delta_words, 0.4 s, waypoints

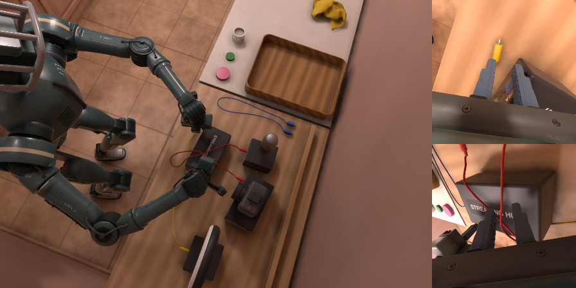R 30 1057 287, 22 82 53, -31 58 -75, 23. L -8 1112 456, 7 99 14, 99 -5 -11, 24. Base. Camera 1171, 5 94 33, 100 -5 0

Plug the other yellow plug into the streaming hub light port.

R right 1 down 1 tipaway 0 L left 7 away 7 tipaway 2 tipleft 3 close 1 B500500500
